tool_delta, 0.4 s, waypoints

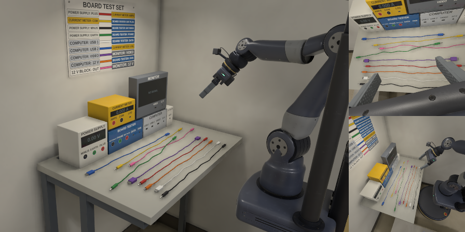R 141 273 1142, -60 78 17, 29 1 96, 110. Base. Camera 569, 2 32 95, 100 -6 0

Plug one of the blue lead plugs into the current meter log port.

R442501572
